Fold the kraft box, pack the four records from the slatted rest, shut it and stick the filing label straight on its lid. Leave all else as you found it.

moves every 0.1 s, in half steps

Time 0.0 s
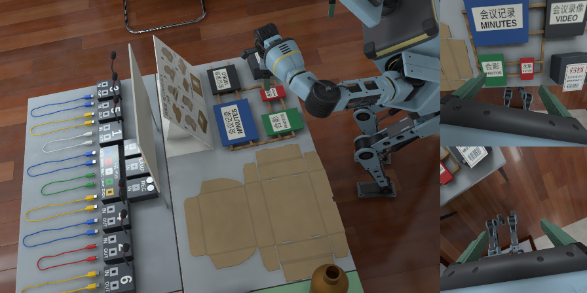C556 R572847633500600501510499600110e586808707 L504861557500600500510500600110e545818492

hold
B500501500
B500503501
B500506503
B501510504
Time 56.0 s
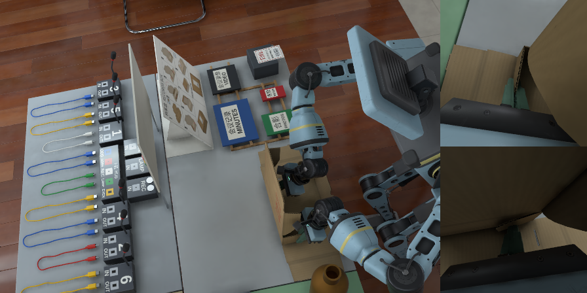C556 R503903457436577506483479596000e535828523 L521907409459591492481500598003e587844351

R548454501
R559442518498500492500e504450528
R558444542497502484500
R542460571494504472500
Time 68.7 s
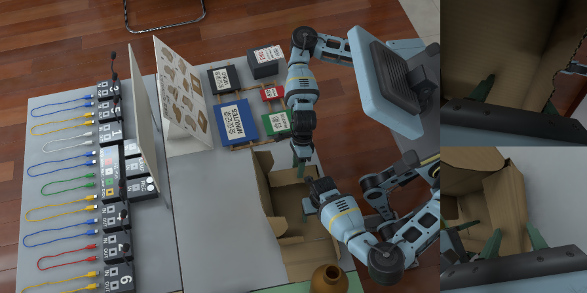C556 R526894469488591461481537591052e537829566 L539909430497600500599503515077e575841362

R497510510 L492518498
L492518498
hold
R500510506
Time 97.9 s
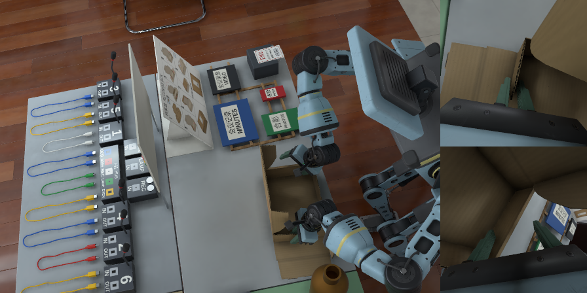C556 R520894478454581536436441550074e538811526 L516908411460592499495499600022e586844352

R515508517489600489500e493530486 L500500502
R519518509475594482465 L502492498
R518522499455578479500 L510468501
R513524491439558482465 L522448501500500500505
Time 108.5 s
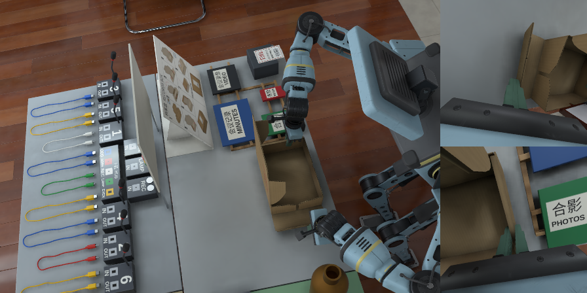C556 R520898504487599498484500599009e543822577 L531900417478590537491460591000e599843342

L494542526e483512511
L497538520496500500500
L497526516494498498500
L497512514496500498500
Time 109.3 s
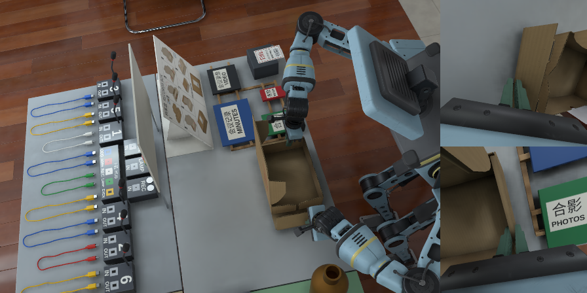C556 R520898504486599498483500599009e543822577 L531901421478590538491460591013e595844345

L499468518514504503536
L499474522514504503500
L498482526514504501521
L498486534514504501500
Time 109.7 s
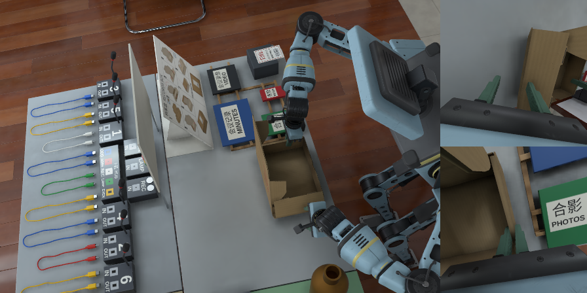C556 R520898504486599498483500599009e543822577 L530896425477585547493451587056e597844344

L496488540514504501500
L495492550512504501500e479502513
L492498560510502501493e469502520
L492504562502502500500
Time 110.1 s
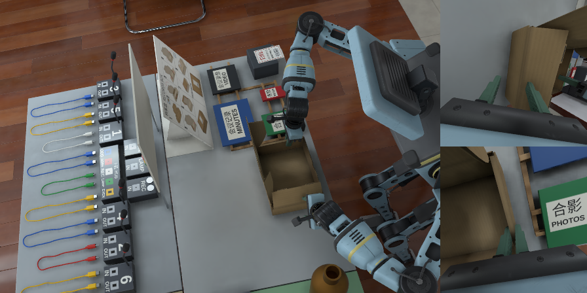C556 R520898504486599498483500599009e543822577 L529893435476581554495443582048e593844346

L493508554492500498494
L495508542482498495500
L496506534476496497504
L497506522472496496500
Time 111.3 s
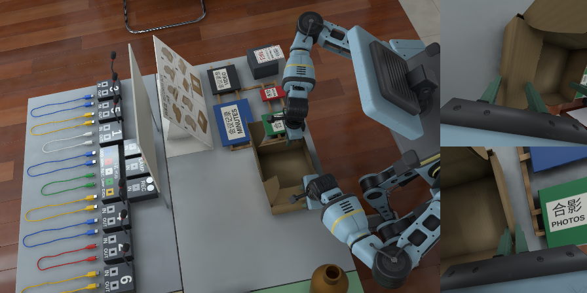C556 R520898504486599498483500599009e543822577 L528894444478592533490464593051e578839359

hold
hold
hold
L498514504496498498500
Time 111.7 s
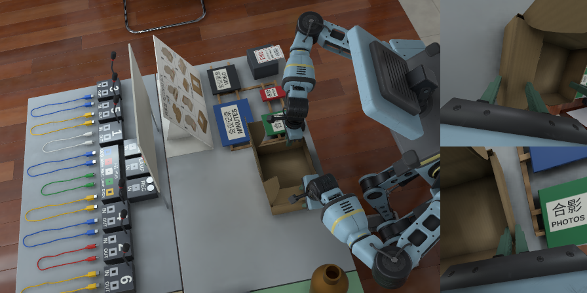C556 R520898504486599498483500599009e543822577 L528894444478592533490465593051e578839358

L496526506492498498496e483498519
L496532504484496497500
L498532500478496497492
L500532496472496494500
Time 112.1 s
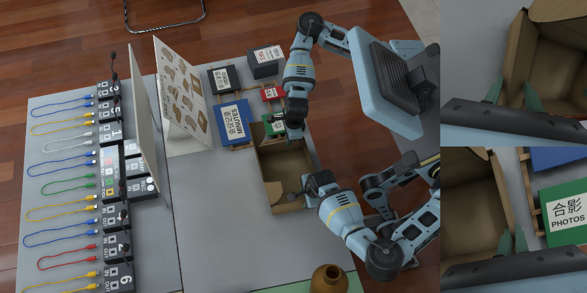C556 R520898504486599498483500599009e543822577 L528900445480596520487477596042e574838363

L500534496466494492490
L500528494462492494493
L500526498462494494490
L498522498470496494491
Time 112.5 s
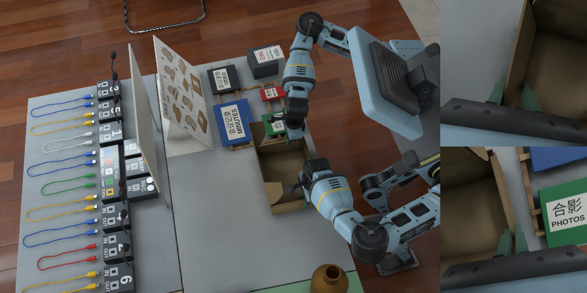C556 R520898504486599498483500599009e543822577 L529905443484598492481505598030e566836375

L498516498482496497475
L498516502
L498518504498500498490
L498518504498500498490e495502510
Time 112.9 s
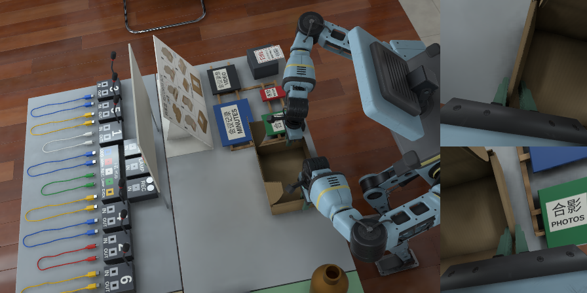C556 R520898504486599498483499599009e543822577 L529905441485598488480509598023e565835378

L500518502496500498490e495498510
L498514502498500500490
L498514504498500500490
L498514506496500500491
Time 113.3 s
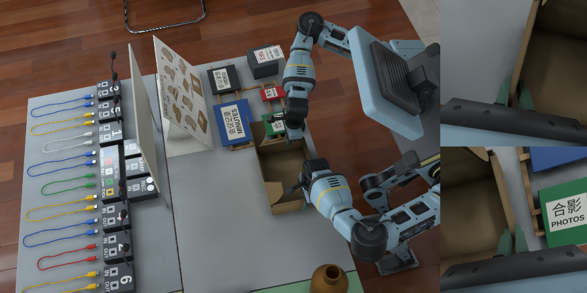C556 R520898504486599498483499599009e543822577 L529906441485598489481508598017e565834377

L498514506496498500492
L498514506496498498492
L498514506496500498492
hold
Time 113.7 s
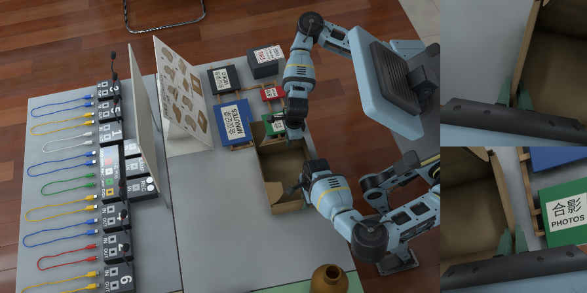C556 R520898504486599498483499599009e543822577 L529906441485598490482507598014e565835376

L498514508494498500500
hold
hold
hold
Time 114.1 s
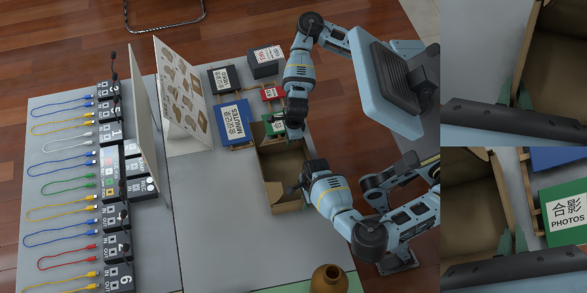C556 R520898504486599498483499599009e543822577 L529906440485598489481508598013e565835377

hold
hold
hold
L498510504
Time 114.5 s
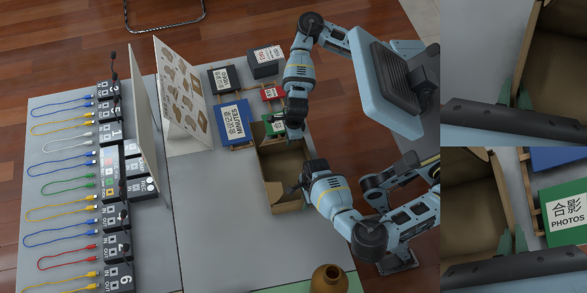C556 R520898504486599498483499599009e543822577 L529906440485598489481508598013e565834377

L500506496496498496510
L501506490495500480505
L501504484492502463508
L501498482490506471500
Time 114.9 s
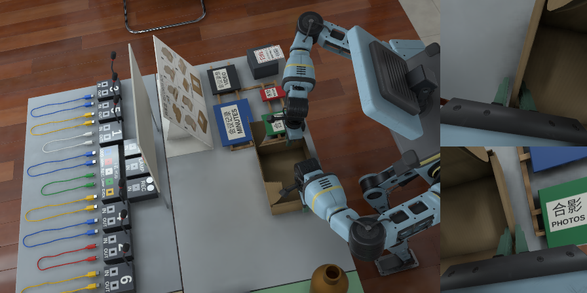C556 R520898504486599498483500599009e543822577 L529906439501599487485513598021e564835378

L501496482485508487509
L501492480478510495500
L499490486476514497510
L497488484474516498500
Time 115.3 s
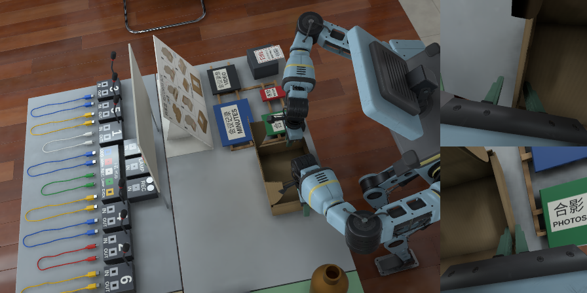C556 R520898504486599497483501599009e543822577 L530904436502596473494527596042e562834383

L497486488472518498510
L497484486470520500500e487472541
L496482492470524500510e490474539
L492482492472534502500e492478534
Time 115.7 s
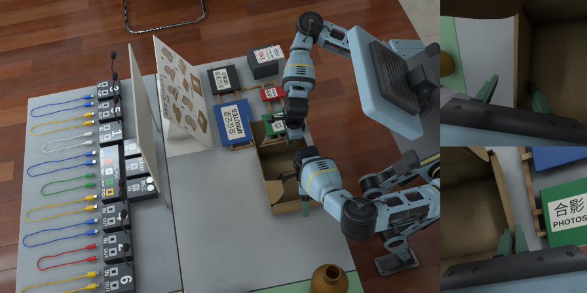C556 R520898504487599496483501598009e543822578 L529901435495589454509546588064e560829391

L488484495476546503510e494476526
L486482497480556505500e501472510
L484484503486564505509e506470496
L486490505492568502500e511472481
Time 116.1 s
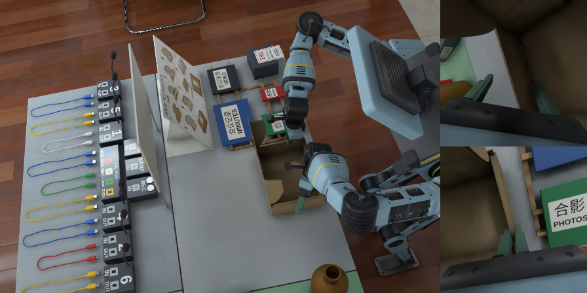C556 R520898504487599496483502599009e543822578 L526898435470582451541558570084e560823394

L485492509496568500504
L487494511498568500500
L489498513500566498500
L491504509502556494500
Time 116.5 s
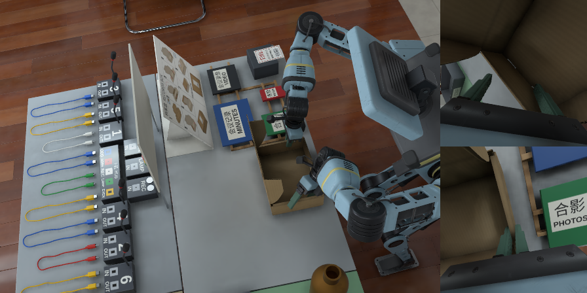C556 R520898504487599496483502599009e543822578 L523897439451582471570557543088e563820386

L494508506503544490500e516494465
L496510500503526488500e511496477
L500516498503512486500
L500522496501504486500
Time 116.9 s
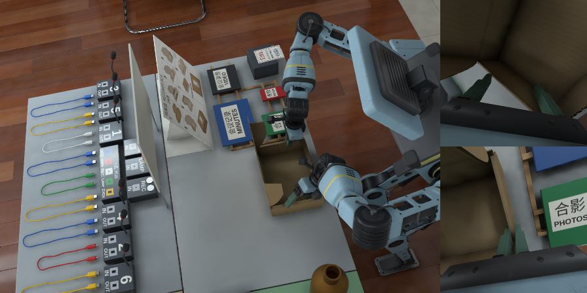C556 R520898503486599497483501599009e543822577 L523898439451585482578552534089e565820381

L500526496501504486500
L500536496
L500542494
hold
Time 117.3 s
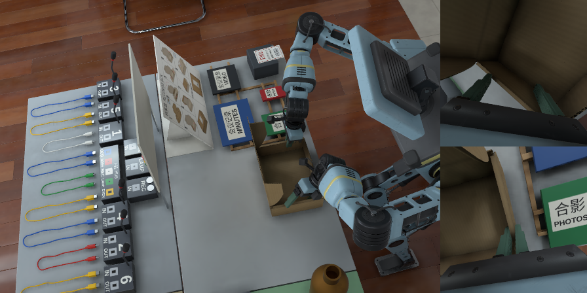C556 R520898503486599497483501599009e543822577 L523899440450585482578553533090e565821380

L500538494
hold
hold
R498512508 L498516502501500484500
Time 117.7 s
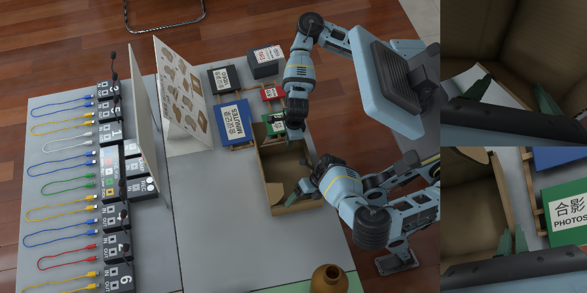C556 R520898503486599497483501599009e543822577 L523899440450585481578553533090e565821381

R498506508 L501490510
L528452528e505462512
R502504500 L554416535502502492496e513440511
R509506481 L541408513500506494500
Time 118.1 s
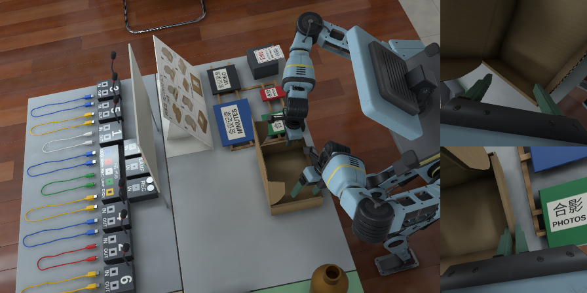C556 R520898504486599498484500599009e543822577 L529887445455587482581549533084e566814383

R517506455 L513416483500510492492
R522506435e476492438 L496412462503512490500
R524506427e476490430 L495402458502514492495
R527506425 L495398458502516492500
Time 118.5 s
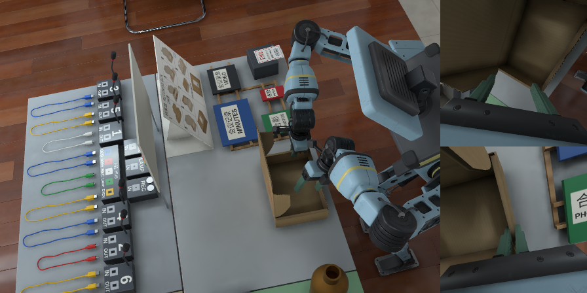C556 R525898490486599498484500599009e539820566 L529866437458590488587543525075e576805373

R526506429 L494398460502516492496
R522506439 L486396465502514494500
R517506455 L477396475500512494500e513496485
R510506475 L462400498500508496500e489492517
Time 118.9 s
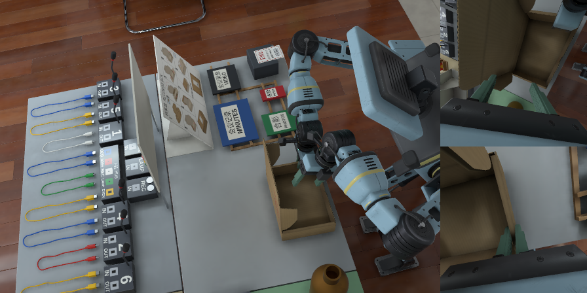C556 R529898479487599498484500599009e536820553 L525843431462592494591539517071e583802366

L445412521
L426426528
L417442521
L420472505
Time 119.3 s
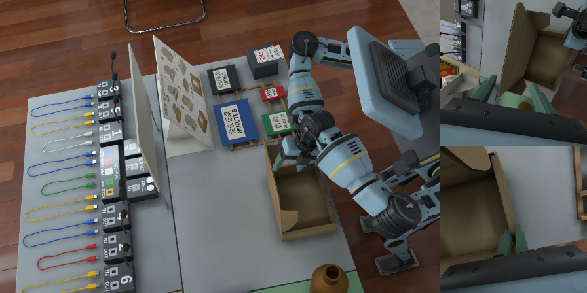C556 R529898478487599498484500599009e535820552 L510828435462592494591538516071e577798378

L432498496500500500500
L460506494
L486504497
hold
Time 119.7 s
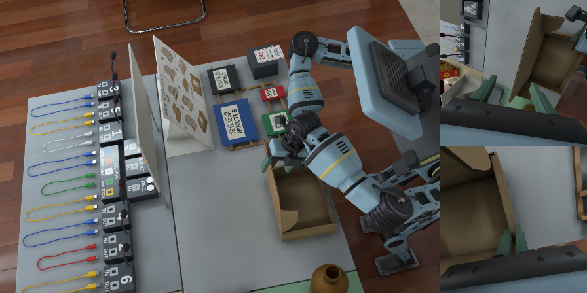C556 R529898478487599498484500599009e535820552 L503828435462592494591538516071e573799383

hold
hold
hold
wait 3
L504530500500500500495e503506488
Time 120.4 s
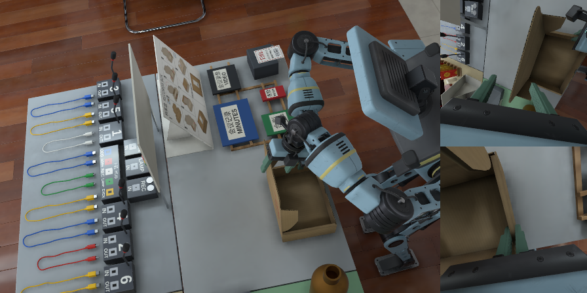C556 R529898478487599498484500599009e535820552 L503829435462592494591539516071e573799382

L510560501500500498491e499516482
L510572501e497524480
L508564500500500498464
L504542500500500504500
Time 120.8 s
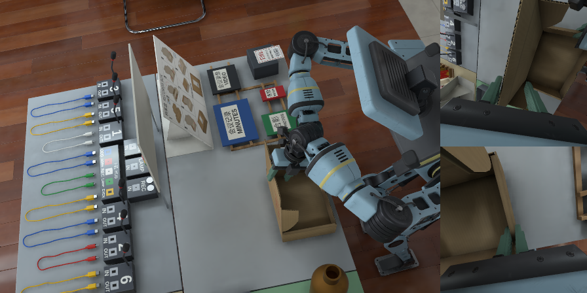C556 R529898478487599498484500599009e535820552 L505843435463593493591538516041e573804378

L498514500499500512460
L496504500497498520467
L496504500494498530500
L488506497491500546500
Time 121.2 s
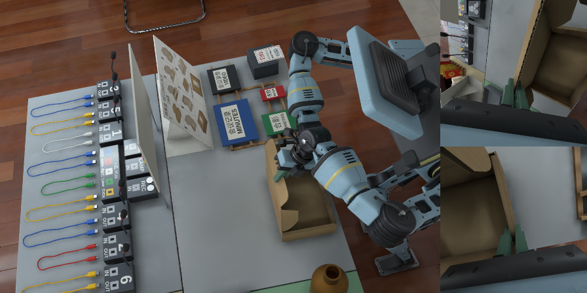C556 R529898478487599498484500599009e535820552 L504845435447584490583554514003e575804375

L478508495490500560500
L468512494488498567500e505510484
L458518493490498568500e492520498
L446524491490498562500
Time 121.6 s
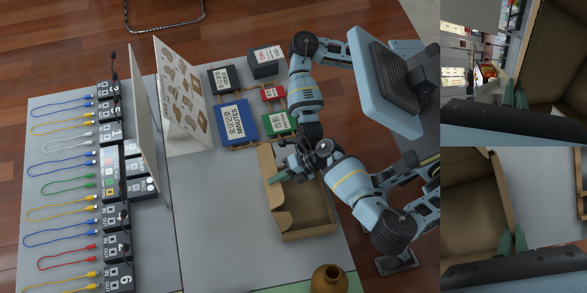C556 R529898478487599498484500599009e535820552 L497847433413548485547588508003e576807371

L439532488491498556500
L433542488493498550500
L433550486493498544500
L437556486494496536500e466566528
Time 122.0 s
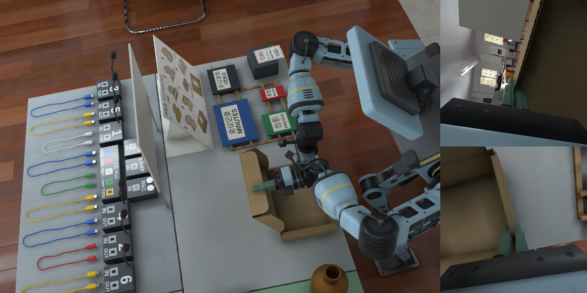C556 R529898478487599498484500599009e535820552 L483855431402510484510599502002e569820374

Re500500498 L445560487496496532500e470562530
L459554489497498524500
L474542492497498514500
L488526493
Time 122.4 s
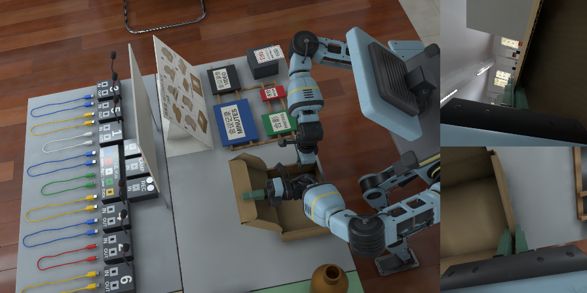C556 R529898478487599498484500599009e535820552 L475864430402493483493600499002e564831379

L500512496500498496500
R502506500 L520484501505498478500
L542460505508498460500
L558448507509500450500e534416470
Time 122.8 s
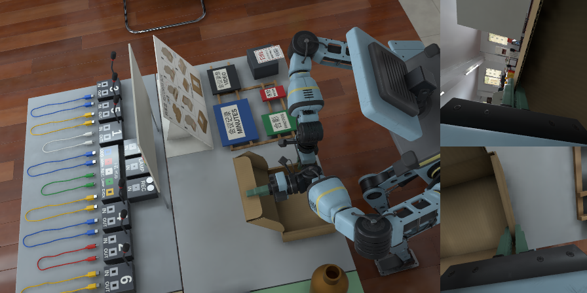C556 R529898478487599498484500599009e535820552 L481858431402513483513599502002e567825376

L566448510509500448500e535414480
L571454512509500450500
L571462512509500458520
L557474511506500472500
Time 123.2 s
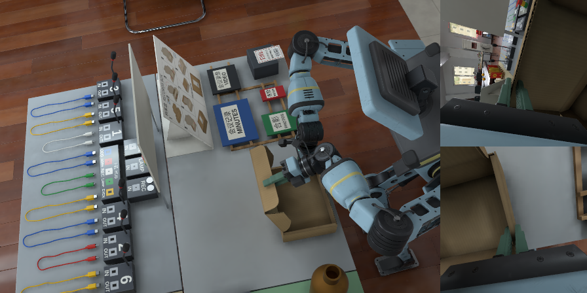C556 R529898478487599498484500599009e535820552 L497848433412545485545589508019e574809372

L544482509503500486528
L542478507503500486500e516474497
L544468507503500480500e520466497
L550460507506498468500e518470497
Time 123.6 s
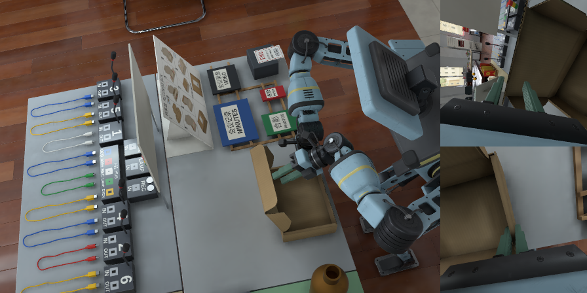C556 R529898478487599498484500599009e535820552 L506842435419557486556582510040e578803371

L554462507506498460500e510488495
L536476506506500472500e502500498
hold
L498500500500500498500
